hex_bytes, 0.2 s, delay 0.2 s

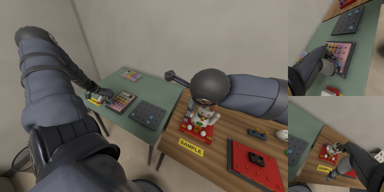R 195 330 258, 0 100 0, 67 0 74, 96, tips 15 -12 123, 21 106 124, 4 106 125, -13 107 122, -28 104 102. L -247 563 515, 2 100 1, -96 2 -28, 5, tips 15 -32 124, 16 -59 126, 6 -45 62, -10 -43 56, -22 -42 51. Base. Camera 600, 0 69 72, 100 0 0

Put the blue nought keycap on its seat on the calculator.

8008008008008008000008008008008008008008008008008008008008008008007FF800816800800800FFF7F489F8327EC765837800800800800800800800800800800800800
